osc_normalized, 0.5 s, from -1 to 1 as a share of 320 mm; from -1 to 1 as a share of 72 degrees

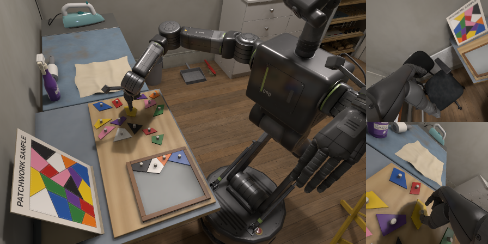R 450 -464 50, 0 0 -100, -34 -94 0, 15, tips 15 26 125, 15 69 125, 6 43 74, -10 40 66, -21 39 59. L 389 280 397, 0 0 -100, -100 0 0, 96, tips 15 12 123, 21 -106 124, 4 -106 125, -13 -107 122, -28 -104 102. Camera 810 354 819, -45 -55 -71, -80 60 5

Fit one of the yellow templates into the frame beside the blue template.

[0.002, 0.005, -0.001, 0.000, 0.000, 0.000, 0.69, 0.000, 0.000, 0.000, 0.000, 0.000, 0.000, 0.000, 0.000, 0.000, 0.000, 0.000, 0.000, 0.000, 0.000, 0.000, 0.001, 0.001, 0.000, 0.000, 0.000, 0.000, -1.00, 0.000, 0.000, 0.000, 0.000, 0.000, 0.000, 0.000, 0.000, 0.000, 0.000, 0.000, 0.000, 0.000, 0.000, 0.000]
